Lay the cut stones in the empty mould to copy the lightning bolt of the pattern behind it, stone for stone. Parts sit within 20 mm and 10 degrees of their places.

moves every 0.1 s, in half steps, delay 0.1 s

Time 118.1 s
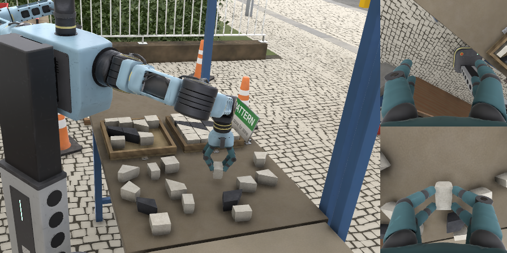C526 R536681558500600500600500500027t519479630i519522630m481522630r481478630e511598491 L376639691500600500580500440112t519566631i519434631m481434631r481566631e312601652

R410472617501542502500
R405486623501546502500
R405496623501546502500
R402498623502546499500e562540622
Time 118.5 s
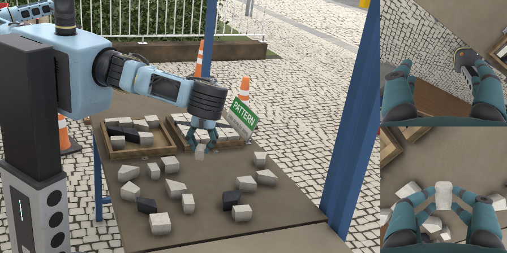C526 R519676580500600499596500473027t519479630i519522630m481522630r481478630e522604506 L376639691500600500580500440112t519566631i519434631m481434631r481566631e313601652

R403498622502546499500e553538636
R403496622502546499500e542534645
R405498623501548502500e527534652
R403498622501548502500
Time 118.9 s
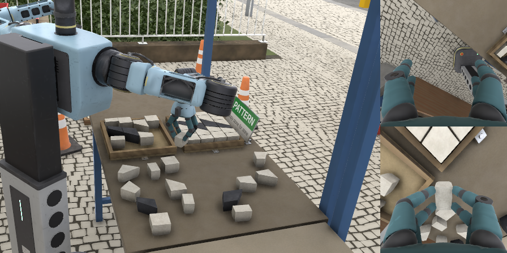C526 R501676601501600499585499448027t519479630i519522630m481522630r481478630e529611531 L376639691500600500580500440112t519566631i519434631m481434631r481566631e312601651

R403498622503548500500
R403498622503546500500
R403498622503546500500
R403498622503546500500
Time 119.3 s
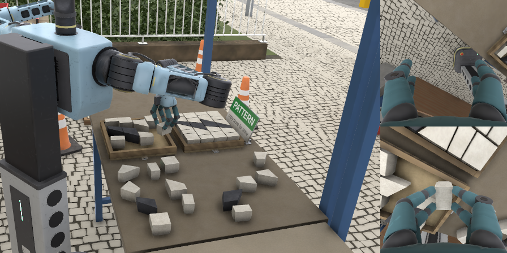C526 R486676620501600499570499428027t519479630i519522630m481522630r481478630e527615552 L376639691500600500580500440112t519566631i519434631m481434631r481566631e312601651

R405498623503548500500
R405500623503548500500
R406500622503548500500
R410500614503544500500
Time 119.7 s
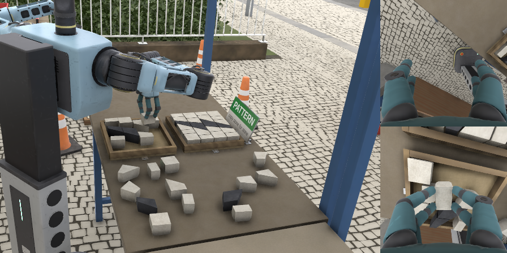C526 R466677644501600499544499410027t519479630i519522630m481522630r481478630e511620582 L376639691500600500580500440112t519566631i519434631m481434631r481566631e312601651

R437500578503530500500
R469500538
R495498509504506502500
hold
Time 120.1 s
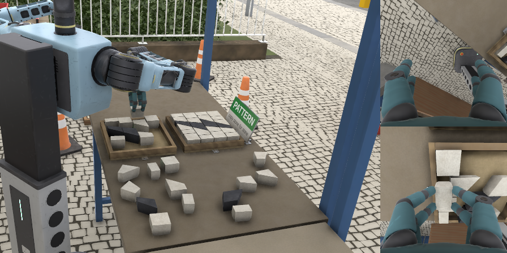C526 R458677654501600499532499405027t519479630i519522630m481522630r481478630e501620591 L375639692500600500580500440112t519566631i519434631m481434631r481566631e312601651

hold
hold
hold
hold
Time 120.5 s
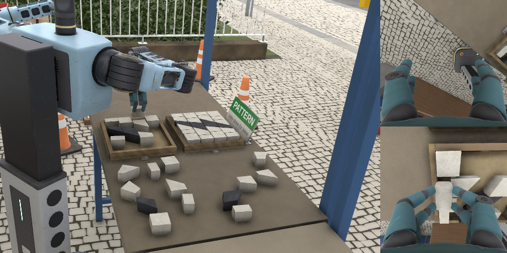C526 R458677654500600500531500405027t519479630i519522630m481522630r481478630e502620591 L376639691500600500580500440112t519566631i519434631m481434631r481566631e312601651

hold
R503498497
hold
hold
R500498497
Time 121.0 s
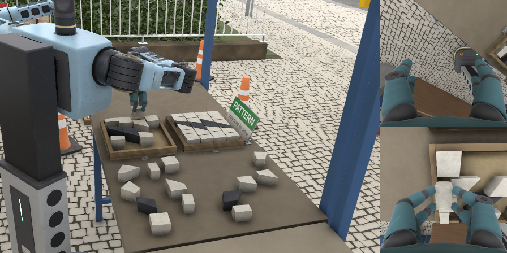C526 R458677654500600500531500405027t519479630i519522630m481522630r481478630e502620591 L376639691500600500580500440112t519566631i519434631m481434631r481566631e312601651

hold
R502504496
R503516497500498500500
R503528497
R502540499
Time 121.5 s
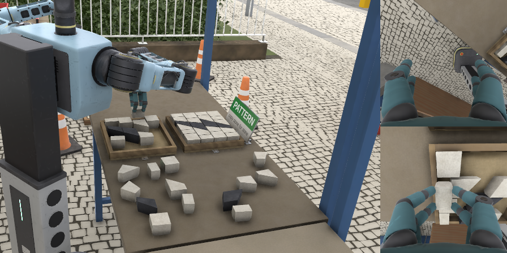C526 R459679654500600500532500405027t519479630i519522630m481522630r481478630e501621591 L376639691500600500580500440112t519566631i519434631m481434631r481566631e312601651

R500540497
R499530496
R500516497
R500506497
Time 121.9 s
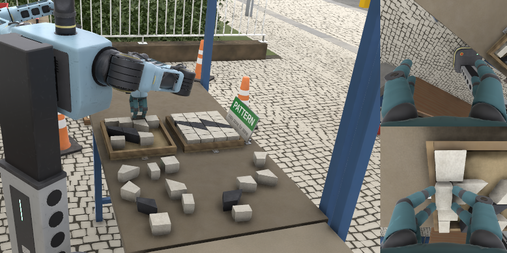C526 R459685655500600500532500405027t519479630i519522630m481522630r481478630e501623590 L376639691500600500580500440112t519566631i519434631m481434631r481566631e312601651

hold
hold
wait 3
R501498494
hold
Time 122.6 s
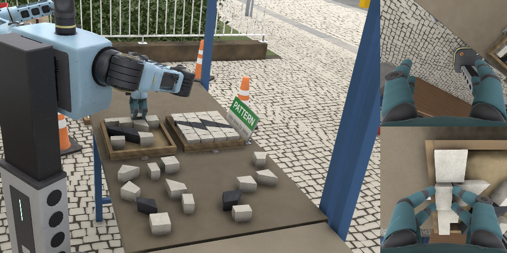C526 R459686654500600500532500405027t519479630i519522630m481522630r481478630e501623590 L376639691500600500580500440112t519566631i519434631m481434631r481566631e312601651

hold
hold
R500498497500498500500t500509498i500484495m500484495r500516495
R500498497500496500500t500503500i500495499m500495499r500505499
Rt500499500i500501500m500501500r500499500
